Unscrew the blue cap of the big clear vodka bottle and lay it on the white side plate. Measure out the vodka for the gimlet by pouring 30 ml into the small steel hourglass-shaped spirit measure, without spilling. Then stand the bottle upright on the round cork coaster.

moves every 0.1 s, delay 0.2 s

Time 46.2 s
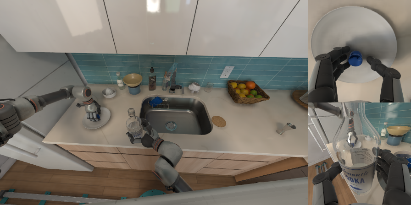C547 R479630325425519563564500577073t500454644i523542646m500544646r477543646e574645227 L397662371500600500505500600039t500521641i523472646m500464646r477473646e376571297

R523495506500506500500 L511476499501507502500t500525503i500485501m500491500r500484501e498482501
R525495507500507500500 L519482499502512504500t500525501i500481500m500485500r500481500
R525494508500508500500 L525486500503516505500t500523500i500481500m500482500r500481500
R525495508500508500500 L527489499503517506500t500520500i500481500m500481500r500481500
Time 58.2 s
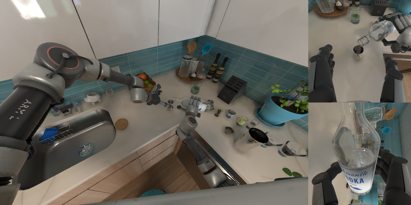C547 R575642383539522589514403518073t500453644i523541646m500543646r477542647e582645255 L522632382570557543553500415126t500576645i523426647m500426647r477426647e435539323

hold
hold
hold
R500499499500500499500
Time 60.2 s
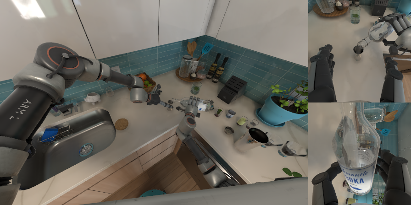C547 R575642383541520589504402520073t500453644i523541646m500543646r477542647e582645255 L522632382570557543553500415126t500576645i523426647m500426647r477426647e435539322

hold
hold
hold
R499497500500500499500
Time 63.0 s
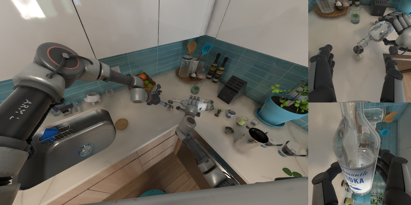C547 R575641383541520589503402521073t500453644i523541646m500543646r477542647e582645256 L522632382570557543553500415126t500576645i523426647m500426647r477426647e435539323

hold
hold
hold
hold
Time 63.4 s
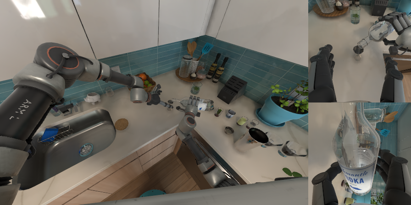C547 R575641383541520589503402521073t500453644i523541646m500543646r477542646e582645256 L522632382570557543553500415126t500576645i523426647m500426647r477426647e435539323

hold
hold
R499497499500500499500
hold
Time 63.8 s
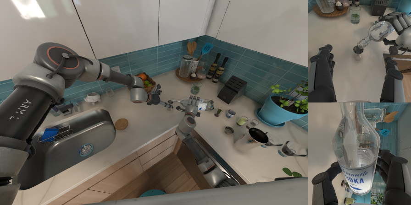C547 R575641383541520589502402521073t500453644i523541646m500543646r477542646e582645256 L522632382570557543553500415126t500576645i523426647m500426647r477426647e435539323

hold
hold
hold
hold
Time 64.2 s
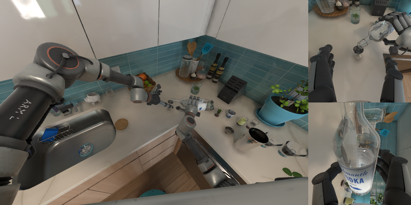C547 R575641383542520589502402521073t500453644i523541646m500543646r477542647e582645256 L522632382570557543553500415126t500576645i523426647m500426647r477426647e435539323

hold
hold
hold
hold
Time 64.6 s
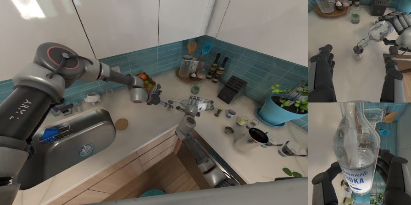C547 R575641383542520589502402521073t500453644i523541646m500543646r477542646e582645256 L522632382570557543553500415126t500576645i523426647m500426647r477426647e435539323

hold
hold
hold
hold
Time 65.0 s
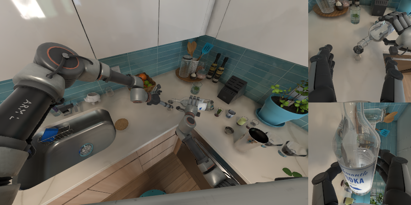C547 R575641383542520589502402521073t500453644i523541646m500543646r477542647e582645256 L522632382570557543553500415126t500576645i523426647m500426647r477426647e435539323

hold
hold
hold
hold
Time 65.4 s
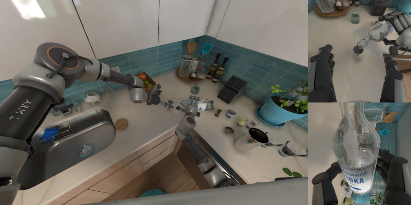C547 R575641383542520589502402521073t500453644i523541646m500543646r477542646e582645256 L522632382570557543553500415126t500576645i523426647m500426647r477426647e435539323

hold
hold
hold
hold
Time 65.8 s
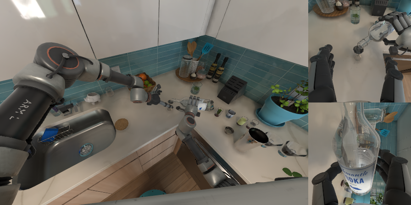C547 R575641383542520589502402521073t500453644i523541646m500543646r477542646e582645256 L522632382570557543553500415126t500576645i523426647m500426647r477426647e435539323

hold
hold
hold
R500500499500500501500
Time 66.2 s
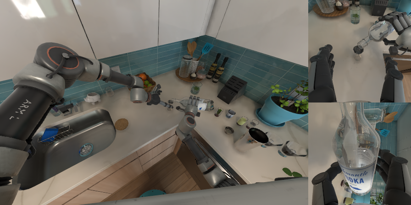C547 R575641383542520589502402521073t500453644i523541646m500543646r477542646e582645256 L522632382570557543553500415126t500576645i523426647m500426647r477426647e435539323

R500505499502500506500
R500510499503500511500
R500507498502500509500e502501497
R500503498501500505500e503500499
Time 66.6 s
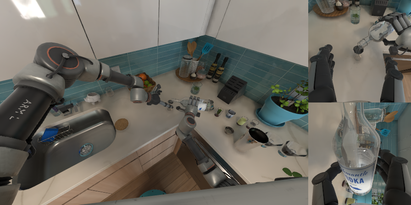C547 R575642383541520589506402520073t500453644i523541646m500543646r477542646e582645255 L522632382570557543553500415126t500576645i523426647m500426647r477426647e435539323

R500499499
hold
hold
hold
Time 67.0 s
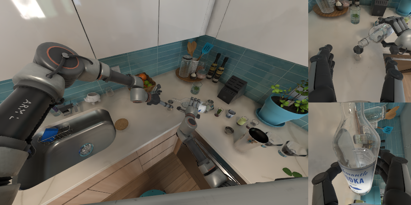C547 R575644382539522589515403518073t500452644i523541646m500543646r477542647e583645254 L522632382570557543553500415126t500576645i523426647m500426647r477426647e435539323

hold
hold
hold
hold
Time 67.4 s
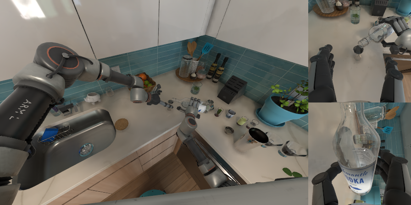C547 R575644382539522589515403518073t500452644i523541646m500543646r477542647e583645254 L522632382570557543553500415126t500576645i523426647m500426647r477426647e435539322

hold
R500496499501500503500 L494494491499496500500
R501494499502500507500 L488487481499493500500e427544494
R500490499502500508500 L479480476499492500500
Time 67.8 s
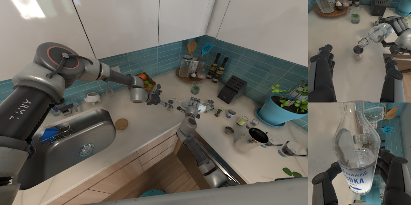C547 R575644382539523589516403518073t500452644i523541646m500543646r477542647e582645254 L522632382569557544553500415126t500576645i523426647m500426647r477426647e429541322

R500488499502500509500 L470474474500489500500
R503488498503500511500 L470475471499487500500
R507490497503500512500 L470481471497487501500
R508491498503500513500 L469488470494488502500
